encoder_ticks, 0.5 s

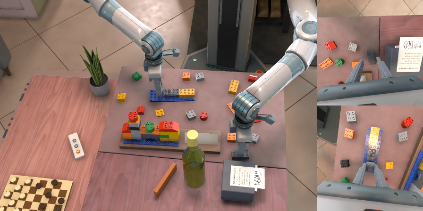R joints 94 31 -107 101 91 -74 142, 602 -130 57, 0 0 -100, 95 30 0, 30. L joints 87 24 -95 54 91 -83 -41, 782 254 56, -1 -1 -100, 95 32 -1, 50. Torso joints 632. Base. Camera 1542 347 1323, -54 -28 -80, -35 93 -10
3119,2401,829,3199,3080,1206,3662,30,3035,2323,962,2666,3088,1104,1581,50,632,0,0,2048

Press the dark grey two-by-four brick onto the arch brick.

3118,2401,829,3200,3080,1207,3664,21,3028,2319,962,2651,3081,1113,1570,51,632,0,0,2048
